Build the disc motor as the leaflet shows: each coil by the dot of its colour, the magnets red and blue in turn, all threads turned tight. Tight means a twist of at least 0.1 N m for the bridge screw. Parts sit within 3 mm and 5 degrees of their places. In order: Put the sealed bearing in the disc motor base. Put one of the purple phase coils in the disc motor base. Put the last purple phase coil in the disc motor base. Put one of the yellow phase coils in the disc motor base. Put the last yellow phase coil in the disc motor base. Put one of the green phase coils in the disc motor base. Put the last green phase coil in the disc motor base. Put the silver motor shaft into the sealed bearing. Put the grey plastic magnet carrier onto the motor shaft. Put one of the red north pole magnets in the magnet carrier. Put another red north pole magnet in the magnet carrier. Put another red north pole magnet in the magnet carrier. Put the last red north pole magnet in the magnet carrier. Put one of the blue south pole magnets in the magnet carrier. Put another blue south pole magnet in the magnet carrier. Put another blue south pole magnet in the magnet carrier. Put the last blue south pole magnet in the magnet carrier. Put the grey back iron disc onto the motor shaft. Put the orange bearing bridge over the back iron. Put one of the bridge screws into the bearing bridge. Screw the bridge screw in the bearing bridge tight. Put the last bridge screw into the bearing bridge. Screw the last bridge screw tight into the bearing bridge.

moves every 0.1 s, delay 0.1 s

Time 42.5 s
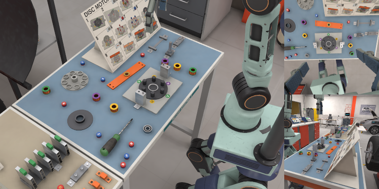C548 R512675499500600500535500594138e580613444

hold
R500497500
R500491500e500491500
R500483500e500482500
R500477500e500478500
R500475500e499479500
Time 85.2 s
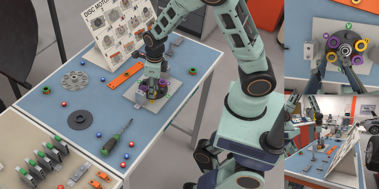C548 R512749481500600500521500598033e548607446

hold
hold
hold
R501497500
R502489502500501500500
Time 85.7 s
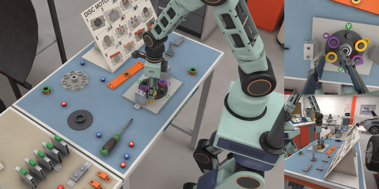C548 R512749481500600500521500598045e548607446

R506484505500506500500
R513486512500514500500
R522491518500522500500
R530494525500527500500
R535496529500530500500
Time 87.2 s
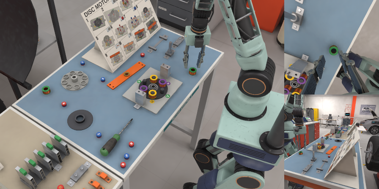C548 R557744518500600499600500505045e555606461

R504506502
R501501500500500500500
hold
hold
R500505500
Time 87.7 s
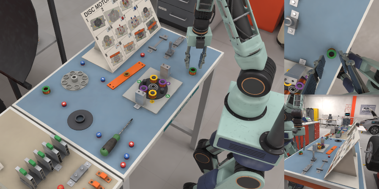C548 R559746519500600500600500503045e554608465

R500510500
R500512500
R499511500
R500508500
R500506500
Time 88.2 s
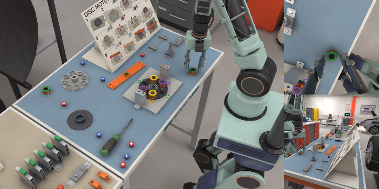C548 R559751519500600499600500503045e552610468

hold
hold
hold
R500500500500500500480
hold
hold
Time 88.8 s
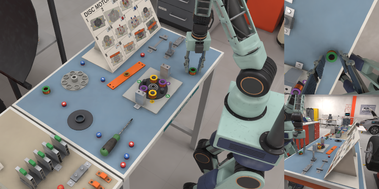C548 R559752519500600500600500503044e551611469

hold
hold
hold
hold
hold
R500492500500500500490
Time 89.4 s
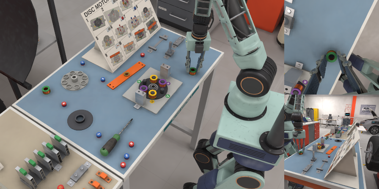C548 R559752519500600500600500503033e551611469

R500483500
R497476497500501500500
R493474493500503500500
R483477483500507500500
R472483474500511499500
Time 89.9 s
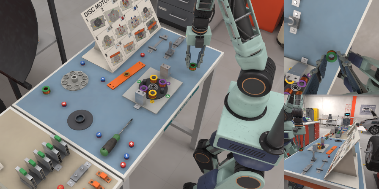C548 R557743518500600500600500501033e555606461

R463490466500513499500
R459495462499514500500e496498466
R458498461499514501500e494500468
R457500461499514501500
R461502464499513500500
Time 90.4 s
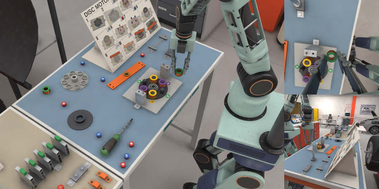C548 R538737500500600500597500477033e555603442

R467505469499512501500
R478509478500508501500
R488512489500504501500
R495509496
hold
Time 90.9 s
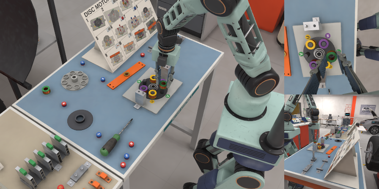C548 R522741486500600500592500460033e549606432

hold
hold
hold
R500502500
R500504500
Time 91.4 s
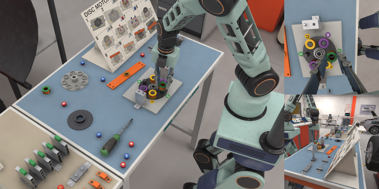C548 R522742485500600500592500460033e549606433

R500505500
R500505500
R500505500
R500505500
R500505500
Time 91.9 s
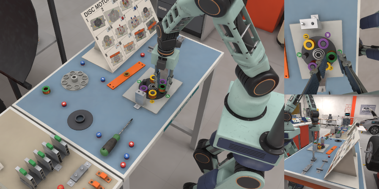C548 R522745485500600500592500460033e546608434

R500504500
R500504500
R500505500
R500505500
R500505500
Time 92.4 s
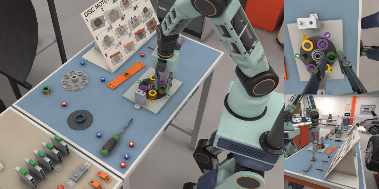C548 R522748485500600500592500460033e544609435

R500505500
R500504500
R500502500
R500500500
hold
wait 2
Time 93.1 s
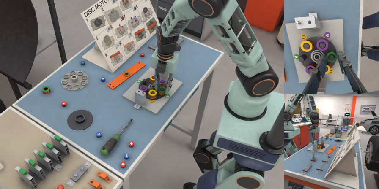C548 R522749485500600500592500460033e543610436

hold
hold
R500500500500500500510
R500500500500500500509
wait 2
R500498500
R500489500
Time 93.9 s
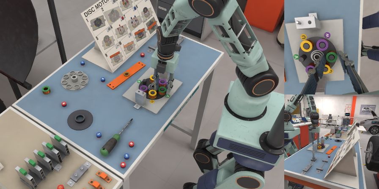C548 R522749485500600500592500460042e543610436

R500478500
R500467500
R500462500
R500467500
R500477500
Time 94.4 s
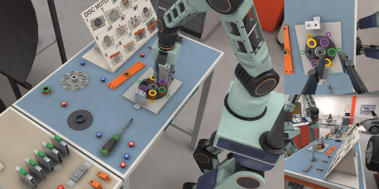C548 R522736485499600500592501460042e554603432

R500488500
hold
hold
hold
B502502497
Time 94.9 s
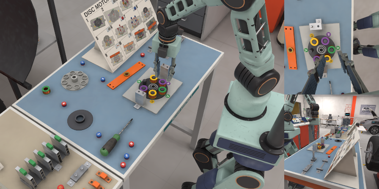C548 R522729485500600500592500460042e560601431

B507508488
B514516476
B521523466
B525527460
B527529456
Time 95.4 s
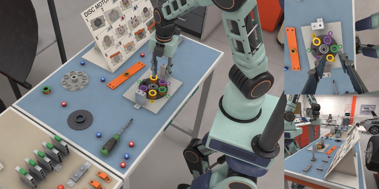C548 R518729487499600500589500454042e552601430

B527529456
B525527460
B520522466
B514516476
B507508488
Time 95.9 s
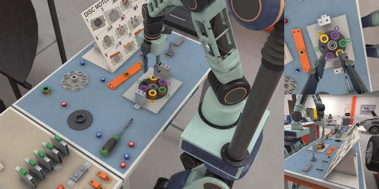C548 R508729490500600500581500441042e533601429

hold
hold
hold
hold
R498499500500499500503
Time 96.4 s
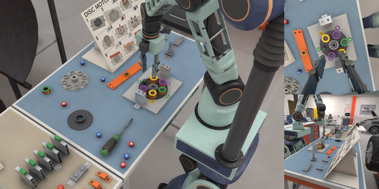C548 R508729491500600500580500439042e531601429

R492496500500497500500
R483494499501493499500
R470494499501487499500
R458496498502482499500
R449497499502480499500
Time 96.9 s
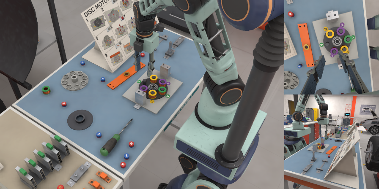C548 R500727491500600501586500449045e528602428

R444498498502479499500
R441499498502479500500
R441500497502479500500
R442500498502480501500
R441501498502480501500e473520500
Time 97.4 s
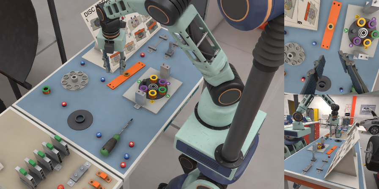C548 R469726490502600505599499486045e514610427

R442501498502481501500e473522501
R441502497503481502500
R441503499503481502500
R441504499502480502500
R442507499502480502500
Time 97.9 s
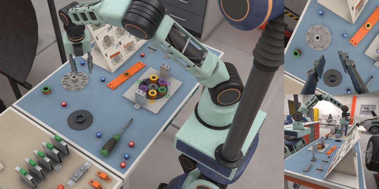C548 R437727488499600509597499523045e499623429

R442509499502480502500
R443513498502481502500
R446518499502482503500
R456525499502486503500
R469530500501491502500
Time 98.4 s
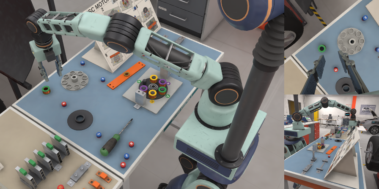C548 R406734487494599511582499557045e485644438

R484527501
R493521501500499502500
R498511501
hold
hold
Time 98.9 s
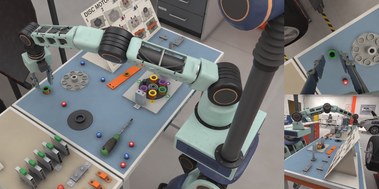C548 R397746487491599511577500563045e480657442

hold
R501505500
R501510500
R500511500
R500510500
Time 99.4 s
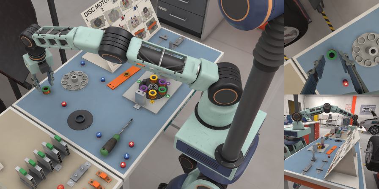C548 R397748487491599511577500563045e480657442

R500508501
R500506501
hold
hold
hold
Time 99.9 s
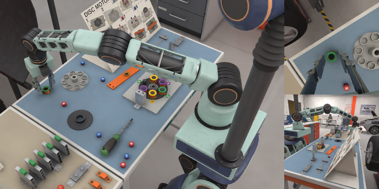C548 R397752487491599511577500563045e480659442

R500500499500500500480
hold
hold
hold
hold
hold
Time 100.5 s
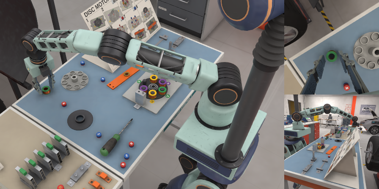C548 R397752487491599511577500563042e480658442

hold
hold
hold
hold
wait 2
R500492500
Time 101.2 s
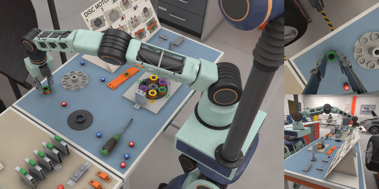C548 R397752487491599511577500563033e480658442

R501483500
R506476501500502500500e505485493
R515475502500505500500
R528479503500510500500
R542484504500515499500
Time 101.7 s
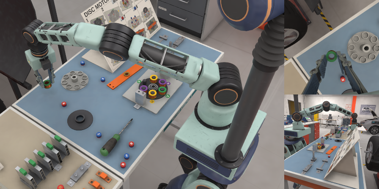C548 R402742488491599512581501559033e482651439

R552490505500517499500
R557493506500518499500
R559495506500518499500
R560497506500518498500
R560498506500518498500e519477488
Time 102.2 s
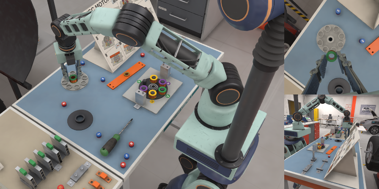C548 R431737491494599514595501530033e493630430

R560499507500518499500e519479490
R559499506500517499500
R560499506500517499500
R560500507500517499500
R559501507499517499500
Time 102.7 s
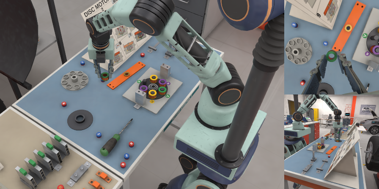C548 R465737494499599515600501497033e506617426

R558501507499517498500
R558502506500517498500
R554503505500517499500
R547505505500515499500e508495502
R532508504500509499500e501500503
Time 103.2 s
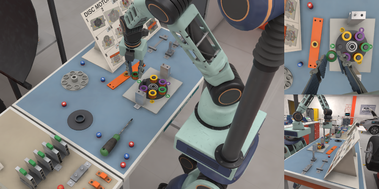C548 R495738497504599513594501466033e516609428

R518510502
R508507502
hold
hold
hold
R500501500
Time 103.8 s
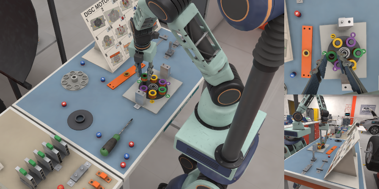C548 R503741498506599513592500461033e516609430

R500503500
R500505500
R500505500
R500505500
R500505500
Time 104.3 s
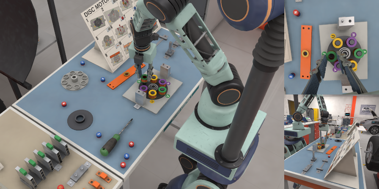C548 R503743498506599513592500461033e515610431

R500505500
R500505500
R500505500
R500505500
R500504500
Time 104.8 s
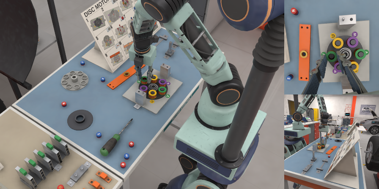C548 R503746498506599513592500461033e513611432

R500504500
R500505500
R500505500
R500504501
R500500500
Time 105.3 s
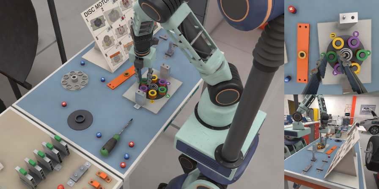C548 R503749498506599513592500461033e512612434

hold
hold
hold
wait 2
R500500500500500500510
R501500501500500500509
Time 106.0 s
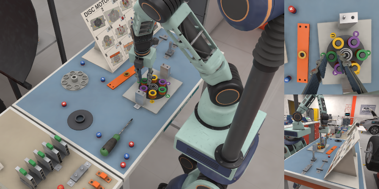C548 R503749498506599513592500461033e512612434

hold
R500500500
hold
R500493500
R500483501
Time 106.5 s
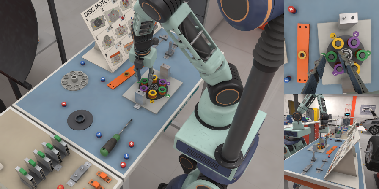C548 R503749498506599513592500461042e512612434

R504472508500498500500
R510465518499495500500
R518468532497492501500
R526477545496489501500
R530486553496488501500
